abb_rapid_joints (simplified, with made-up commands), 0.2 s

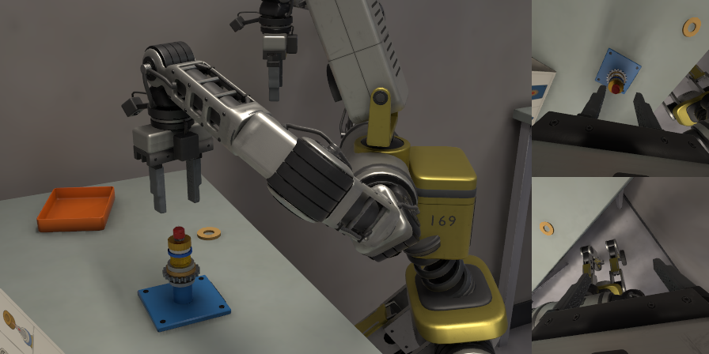R joints 1 136 47 109 -29 105 -132, 250 -220 230, 0 0 -100, 0 -100 0, 110. L joints 147 51 -114 97 127 -107 -1, 372 261 180, 0 0 -100, -72 -69 0, 50. Torso joints 221. Base. Camera 159 1212 607, 7 -92 -38, -100 -8 -1
T_ROB_R: MoveAbsJ [0.9,136.0,46.6,109.1,-28.7,104.5,-131.7], v10, fine, tool0;
T_ROB_R: g_MoveTo 110.0;
T_ROB_L: MoveAbsJ [147.1,50.6,-114.1,97.1,127.0,-107.3,-1.5], v10, fine, tool0;
T_ROB_L: g_MoveTo 49.7;
Set_torso [221.4];
Set_base [0.0,0.0,0.0];

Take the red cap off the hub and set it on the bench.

T_ROB_R: MoveAbsJ [0.9,136.0,46.6,109.2,-28.8,104.5,-131.7], v10, fine, tool0;
T_ROB_L: MoveAbsJ [147.2,52.8,-114.1,97.7,125.7,-108.8,-4.0], v80, fine, tool0;
Set_base [0.0,-0.1,0.0];
